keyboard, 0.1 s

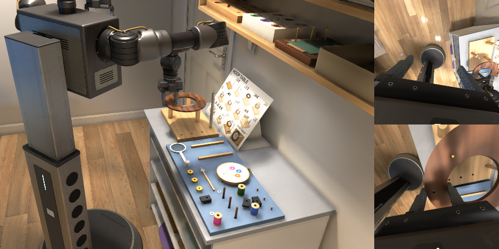R -50 742 1487, 0 100 0, 95 0 32, 49. L -412 431 1726, 0 100 0, 99 0 -13, 110. Base. Camera 930, 2 50 87, 100 -5 0

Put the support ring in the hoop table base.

R> d1 r2 w22 x10
